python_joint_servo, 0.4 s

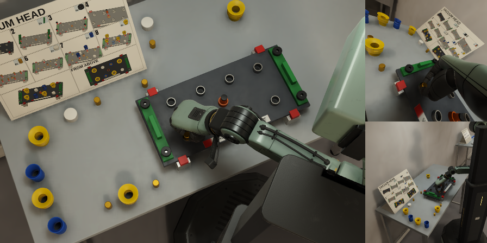R joints -85 -26 120 -3 -57 5, 99 318 924, 0 0 -100, 16 99 0, 4, tips 20 41 148, 22 73 150, 8 54 76, -14 51 67. Torso joints 837. Base. Camera -296 164 2245, 30 13 -94, 41 -91 1
arm.servo_j([-1.478, -0.462, 2.094, -0.051, -0.988, 0.085])
arm.gripper.move(0.004)
arm.move_thumb(0.020, 0.041, 0.148)
arm.move_index(0.022, 0.073, 0.150)
arm.move_middle(0.008, 0.054, 0.076)
arm.move_ring(-0.014, 0.051, 0.067)
torso.move(0.837)
base.move(0.000, 0.000, 0.000)

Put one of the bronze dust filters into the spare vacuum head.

arm.servo_j([-1.478, -0.461, 2.087, -0.052, -0.984, 0.086])
arm.move_thumb(0.020, 0.039, 0.148)
arm.move_index(0.022, 0.074, 0.150)
arm.move_ring(-0.014, 0.051, 0.068)
